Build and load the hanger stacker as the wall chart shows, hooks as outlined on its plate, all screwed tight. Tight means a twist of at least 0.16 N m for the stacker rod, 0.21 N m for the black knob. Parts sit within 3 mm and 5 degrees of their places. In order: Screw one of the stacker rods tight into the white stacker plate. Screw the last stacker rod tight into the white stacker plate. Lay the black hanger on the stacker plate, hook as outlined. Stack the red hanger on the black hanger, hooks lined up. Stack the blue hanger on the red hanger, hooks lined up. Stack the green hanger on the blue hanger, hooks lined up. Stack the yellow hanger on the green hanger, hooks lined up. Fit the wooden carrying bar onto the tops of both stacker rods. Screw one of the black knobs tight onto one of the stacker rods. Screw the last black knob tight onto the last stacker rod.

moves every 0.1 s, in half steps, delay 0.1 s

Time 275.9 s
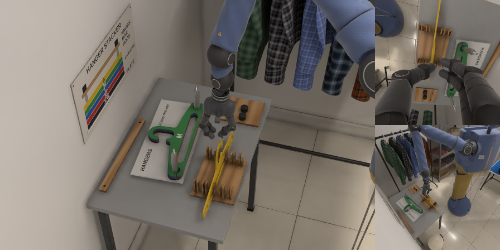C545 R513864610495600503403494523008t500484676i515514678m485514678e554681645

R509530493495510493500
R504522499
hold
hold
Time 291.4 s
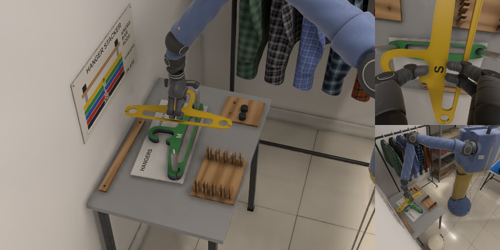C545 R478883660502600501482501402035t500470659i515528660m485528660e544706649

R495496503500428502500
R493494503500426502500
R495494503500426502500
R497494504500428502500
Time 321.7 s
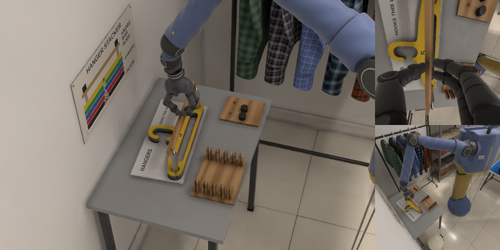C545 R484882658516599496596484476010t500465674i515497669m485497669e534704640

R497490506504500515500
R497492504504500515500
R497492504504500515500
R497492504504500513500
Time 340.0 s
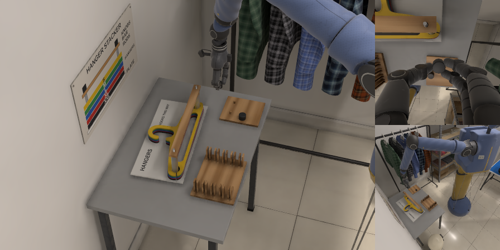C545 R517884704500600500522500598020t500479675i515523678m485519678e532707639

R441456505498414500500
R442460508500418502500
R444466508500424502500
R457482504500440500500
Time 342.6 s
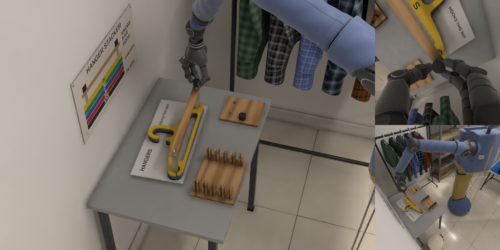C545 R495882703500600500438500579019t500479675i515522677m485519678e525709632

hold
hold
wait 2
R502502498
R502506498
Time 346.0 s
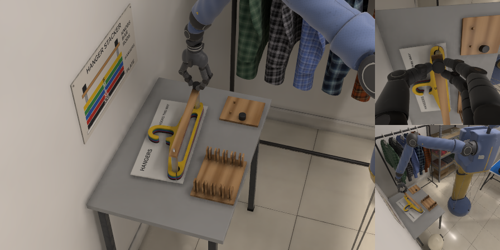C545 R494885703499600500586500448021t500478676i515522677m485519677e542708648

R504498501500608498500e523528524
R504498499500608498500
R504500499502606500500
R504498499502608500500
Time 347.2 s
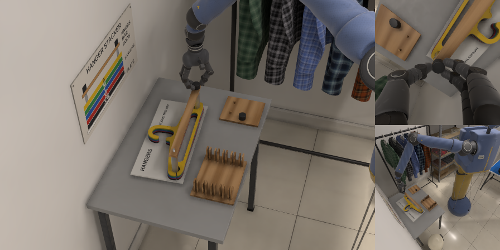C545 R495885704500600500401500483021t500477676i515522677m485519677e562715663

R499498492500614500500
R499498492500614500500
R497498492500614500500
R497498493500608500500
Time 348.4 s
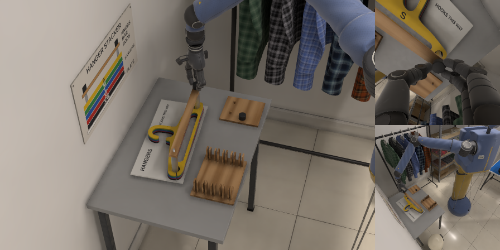C545 R496885703500600499465501594021t500478676i515522677m485519677e575725670

R500496498500500500500
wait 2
R501496496
hold
R501496496500498500500t500507498i500494498m500495499
R499498496500496500500t500499500i500499500m500499500
R497498495500490500500t500498500i500501500m500501500
R499498496500482500500t500497500i500502500m500503500
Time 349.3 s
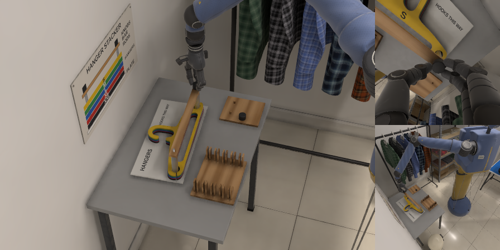C545 R496885703500600499464501593022t500477677i515523677m485520678e575725670

R499500496500458500500t500497500i500504500m500504500
R500498498500422500500t500495500i500506500m500507500
R502498498500396500500i500504500m500507500
R504496501500390500500
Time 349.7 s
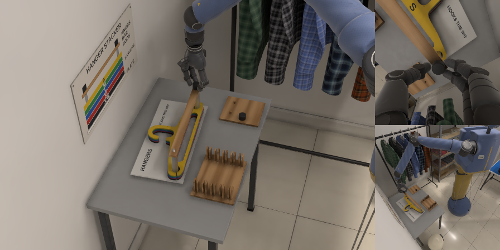C545 R495885703501600499435501576031t500472677i515527678m485525678e571722668

R504496501500390502500m500502500
R504496503500388502500
R502496502500388500500
R500498500500388500500
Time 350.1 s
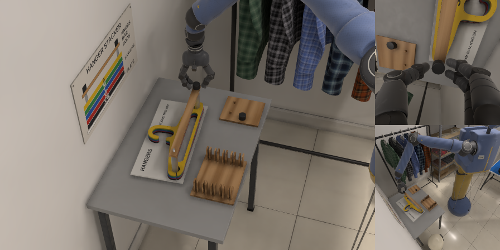C545 R495885703500600500400500505037t500470677i515529678m485529678e564716663

R500498500500390500500
R502498500500390500500
R500496498500388500500
R500496498498390500500
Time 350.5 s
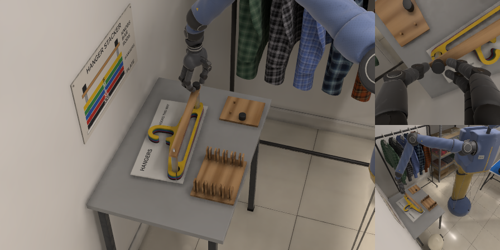C545 R495885704501600501430501429037t500470677i515529678m485529678e555712658

R500496498498388500500
R500498498500390502500
R500498498500388502500
R502496498500390500500e470512481
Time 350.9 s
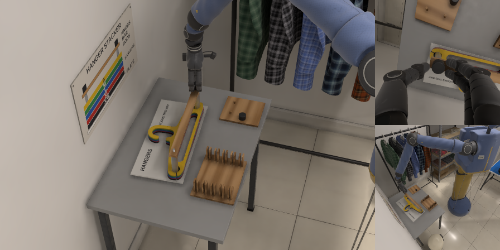C545 R494885704500600500505500400037t500470677i515529678m485529678e549710653

R500496498500394500500
R501496496500394502500
R502496498500394500500
R502496498500392500500
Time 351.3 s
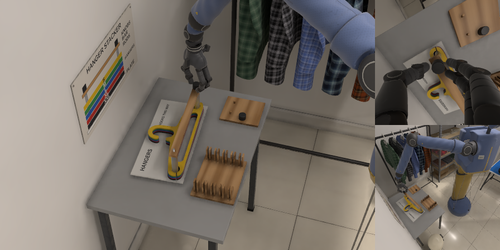C545 R494885703500600500575500434037t500470677i515529678m485529678e543709649

R503496496498394500500
R503496496498396502500
R504496499500394502500
R504496499500394502500
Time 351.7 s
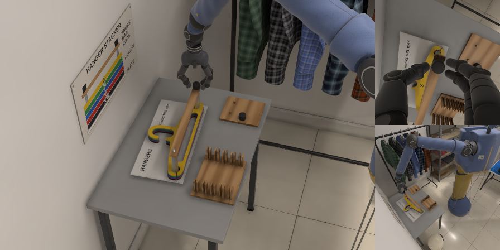C545 R494885703500600500600500508037t500470677i515529678m485529678e537708644

R504496499500394500500
R504496499500396500500
R504496499498396500500
R504496499498392500500e485526494
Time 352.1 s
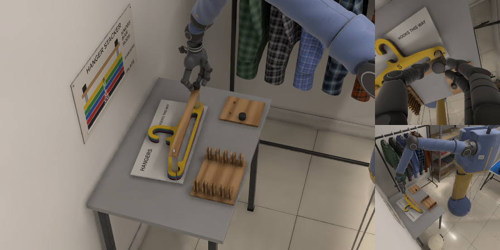C545 R495885702500600500565500576037t500470677i515529678m485529678e532709640

R506498499500394502500
R506496501500394502500
R506496501500394500500
R504496501500394500500
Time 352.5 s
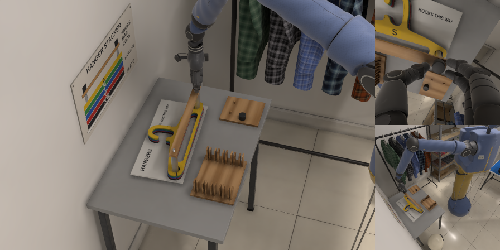C545 R495885702500600500491500600037t500470677i515529678m485529678e528710636

R504496501498406500500
R502496500498448500500
R502498500500484500500
hold
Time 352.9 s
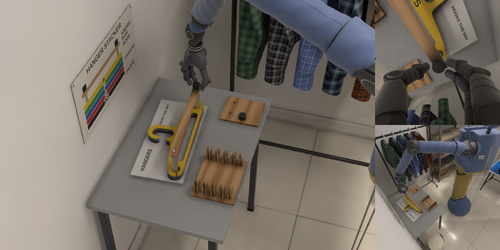C545 R495885703501600499434501575037t500470677i515529678m485529678e524712633

hold
R504496499t500505500i500496500m500495500
hold
Rt500505500m500495500
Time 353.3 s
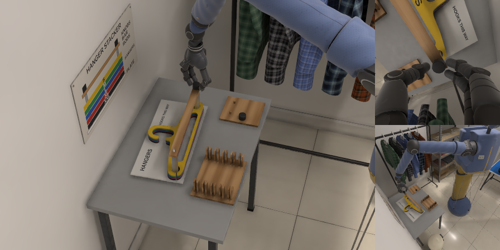C545 R495885703501600500433501575032t500472677i515527678m485527678e524712633

R502496498500502500500t500505500i500496500m500495500
R502496498500504500500t500505500m500495500
R502496498500506502500t500501500i500501500m500495500
R502496498500516502500t500501500i500500501m500499500
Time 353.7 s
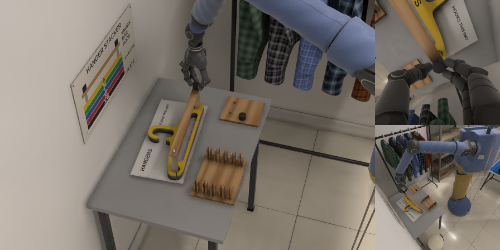C545 R495885703501600500435501576024t500477677i515525678m485522678e524712632

R502498498500532500500t500507498i500495499m500496499
R500498498500562500500t500512495i500491497m500493497
R500498498500590500500t500511496i500492497
R500498498500602500500t500512495i500492497m500493497
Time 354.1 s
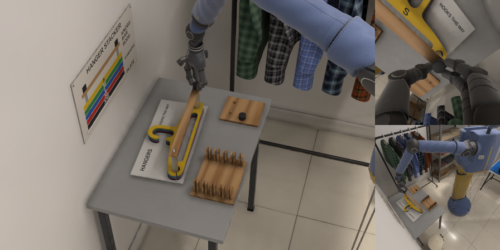C545 R495885702500600499465501594021t500478676i515524678m485520678e526712634

R500496500502606500500t500513495i500491497m500492497
R500496500502606500500t500514494i500490497m500491497
R498496500502606500500t500515494i500489497
R498496502500604500500
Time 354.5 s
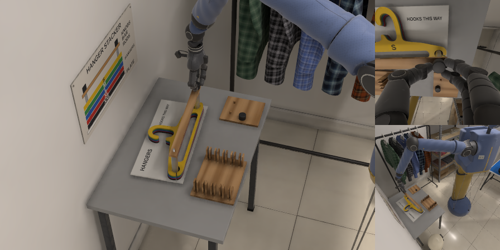C545 R495885702500600499541501591021t500479676i515524677m485520677e530710638

R500496502500604500500
R502496502502606500500e526514528
R501496504502606500500
R501496504502606500500
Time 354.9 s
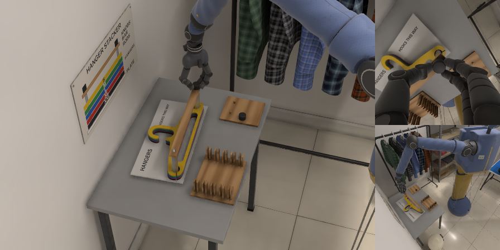C545 R494885702499600500593501536021t500479676i515524678m485520677e535709642

R504496503500604498500
R504496503500604498500
R506496503502608500500
R506496503502610500500
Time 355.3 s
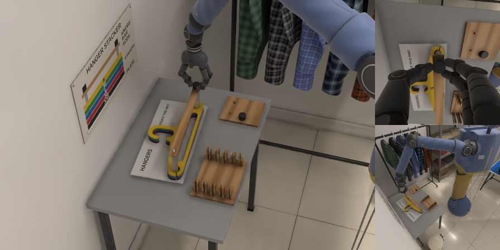C545 R494885703500600500591500459020t500479676i515524678m485520677e540709647

R506496501500610500500
R506496501500612498500e525526524
R508498501500612498500
R508496499500612500500
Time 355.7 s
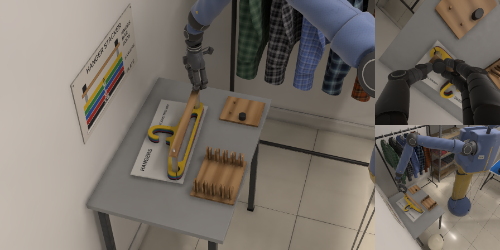C545 R494885704500600500532500405020t500479676i515524678m485519677e546709651

R507496497500608500500
R507498497500610498500
R507496495500610498500
R505496493500610500500
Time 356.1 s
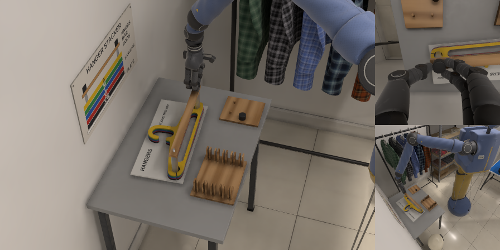C545 R495885704500600500453500412021t500479676i515524678m485520677e553711656

R505498493500612500500
R505496493500612500500
R503496492500610500500e523540522
R501498492500610500500e523540520
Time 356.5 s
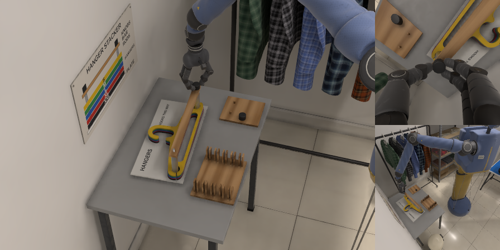C545 R496885704500600500403500475021t500479676i515524678m485520677e559713661

R499496492500610500500e520540517
R497496492500612500500e520544517
R497496492500610500500
R495496493500610500500
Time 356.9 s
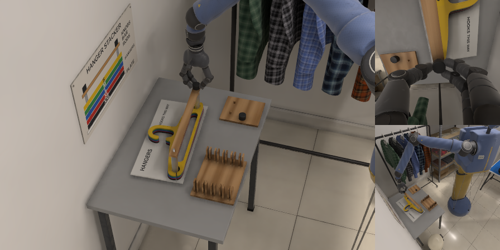C545 R496885703500600500416500554021t500479676i515524678m485520677e568719666

R495496493500606500500
R495496495500568500500
R497496495500528500500
hold
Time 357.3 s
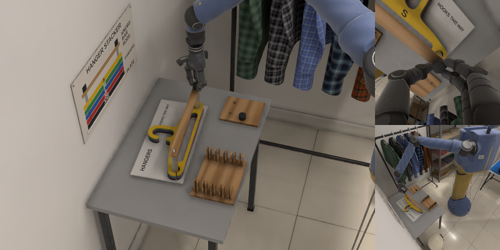C545 R496885703500600499463501593020t500479676i515524678m485520677e574725670

hold
R501496496500500500500
hold
hold
hold
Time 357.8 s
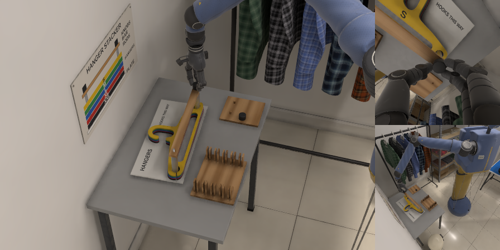C545 R496886703500600499464501593020t500479676i515524678m485520677e574725670

R498496498502496500500t500513495
R496496497502494500500t500506498i500495499m500496499
R498496498500488500500t500499500i500501500m500501500
R498496498500474502500t500499500i500502500m500502500
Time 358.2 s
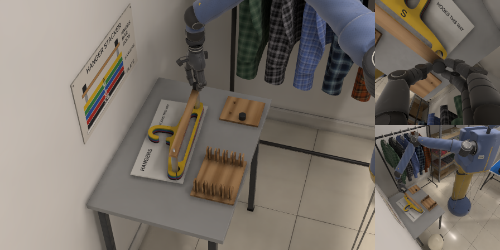C545 R496885703501600500461501592021t500478676i515524678m485520677e574725670

R500496500500440502500t500498500i500503500m500503500
R504496501500406500500t500497500i500504500m500504500
R504498501500392500500t500494500m500507500
R506498501500390500500m500507500
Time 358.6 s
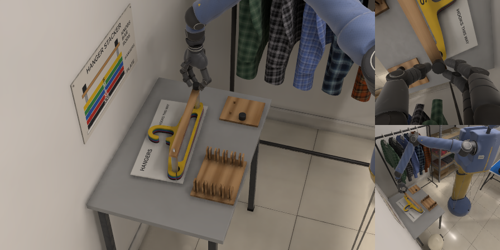C545 R496885703500600499421501561029t500474676i515528678m485524678e570721667

R504496501500388500500m500504500
R504496503500388500500
R504496503500390500500
R502496502500388500500
